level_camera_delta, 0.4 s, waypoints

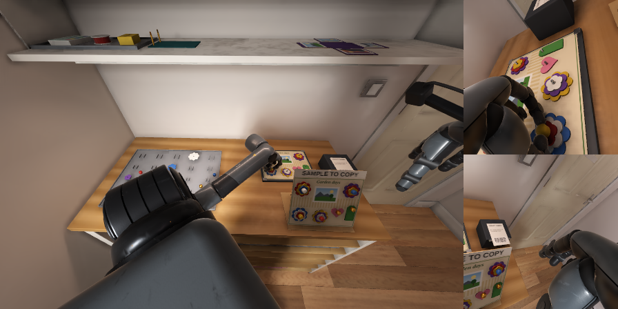R 360 235 197, 0 100 0, 81 0 59, 96, tips 17 -13 122, 29 106 123, 6 107 125, -18 107 121. L 198 601 507, 0 100 -1, -88 0 -48, 3, tips 17 -32 107, 25 -58 109, 6 -45 63, -13 -42 57. Base. Head 54 44. Camera 624, 0 70 71, 100 0 0

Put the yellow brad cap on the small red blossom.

R500500500 L500500500500499500499t501501500m500500500r500501500 B500500500
